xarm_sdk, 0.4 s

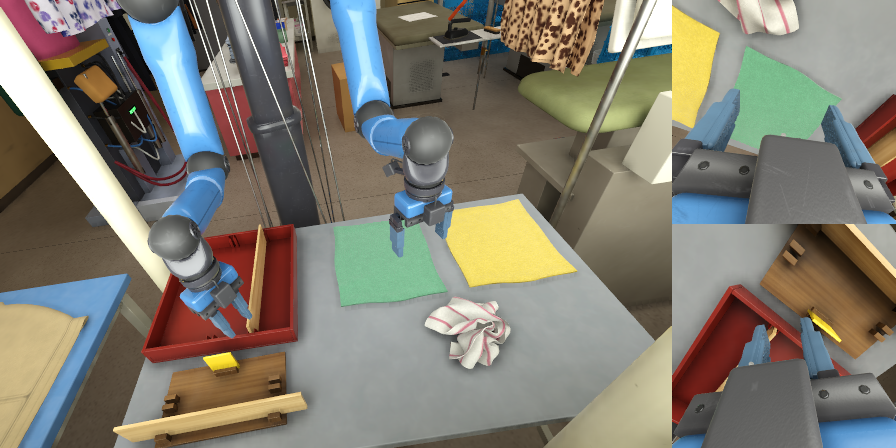R 511 -279 150, 17 11 -98, 54 -84 0, 37. L 554 121 221, 0 0 -100, 0 -100 0, 94. Base. Camera 948 -174 708, -72 22 -66, 39 91 -12
right.set_servo_cartesian([511.4, -278.8, 149.8, -179.7, -11.8, 32.7])
right.set_gripper_position(334)
left.set_servo_cartesian([554.4, 120.9, 221.5, -180.0, 0.0, 0.0])
left.set_gripper_position(850)
base.move(0.0, 0.0, 0.0)

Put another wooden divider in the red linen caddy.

right.set_servo_cartesian([580.6, -301.1, 159.6, -179.7, -11.9, 58.0])
right.set_gripper_position(361)
left.set_servo_cartesian([554.6, 120.9, 221.2, -180.0, 0.0, 0.0])
